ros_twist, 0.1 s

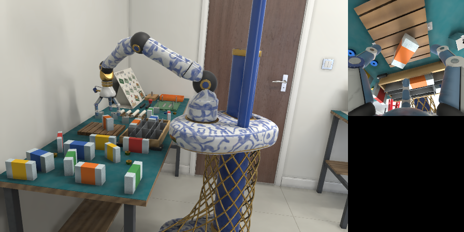R 394 -445 919, -3 0 -100, -99 -12 3, 116, tips 0 -66 147, 57 33 147, -57 33 147. Base. Camera 731 1012 1342, -44 -85 -28, -89 45 5

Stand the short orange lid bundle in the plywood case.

twist: {linear: {x: -0.009, y: -0.001, z: -0.001}, angular: {x: 0.00, y: 0.00, z: 0.00}}
gripper: {position: 0.116}
thumb: {thumb_x: 0.000, thumb_y: 0.000, thumb_z: 0.000}
index: {index_x: 0.000, index_y: 0.000, index_z: 0.000}
middle: {middle_x: 0.000, middle_y: 0.000, middle_z: 0.000}
cmd_vel: {linear: {x: 0.000, y: 0.000}, angular: {z: 0.00}}
